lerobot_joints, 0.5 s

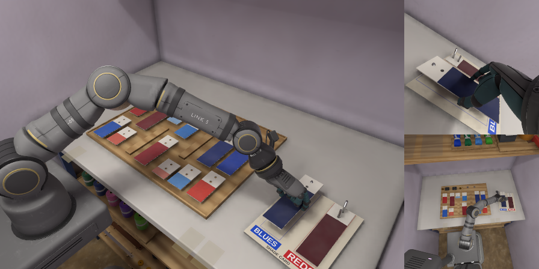R joints 15 57 -45 73 22 27 51, 476 -453 55, 25 -4 -97, -11 -99 1, 33, tips 12 8 105, 12 69 105, 5 38 53. Torso joints 514. Base. Camera -22 -612 651, 58 53 -62, 65 -76 -4
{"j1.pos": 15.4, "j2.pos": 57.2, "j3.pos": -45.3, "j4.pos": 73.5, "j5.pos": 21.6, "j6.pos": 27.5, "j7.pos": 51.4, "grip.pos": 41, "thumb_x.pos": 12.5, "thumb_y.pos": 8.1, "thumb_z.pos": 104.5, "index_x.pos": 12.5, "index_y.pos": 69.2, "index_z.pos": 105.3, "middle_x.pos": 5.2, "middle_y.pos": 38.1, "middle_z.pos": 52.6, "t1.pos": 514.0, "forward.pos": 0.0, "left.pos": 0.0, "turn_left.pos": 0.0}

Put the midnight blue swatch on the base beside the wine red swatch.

{"j1.pos": 15.6, "j2.pos": 58.0, "j3.pos": -44.9, "j4.pos": 73.5, "j5.pos": 21.8, "j6.pos": 26.7, "j7.pos": 51.5, "grip.pos": 22, "thumb_x.pos": 13.0, "thumb_y.pos": 23.7, "thumb_z.pos": 102.8, "index_x.pos": 13.8, "index_y.pos": 53.4, "index_z.pos": 103.4, "middle_x.pos": 5.2, "middle_y.pos": 38.1, "middle_z.pos": 52.5, "t1.pos": 514.1, "forward.pos": 0.0, "left.pos": 0.1, "turn_left.pos": 0.0}
